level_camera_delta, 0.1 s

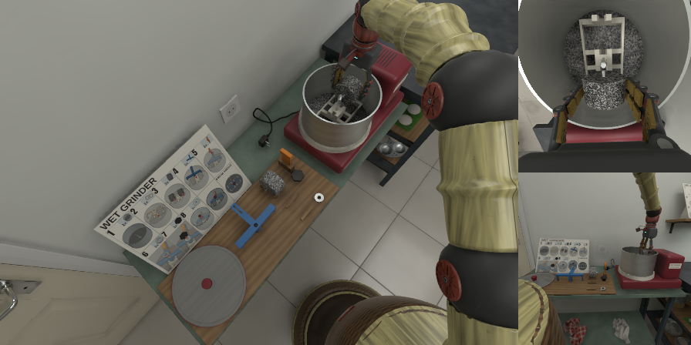R 226 739 613, 0 100 1, -75 -1 67, 83. Base. Camera 951, -9 91 40, 100 10 0

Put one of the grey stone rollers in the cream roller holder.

R501503500500500500471 B500500500
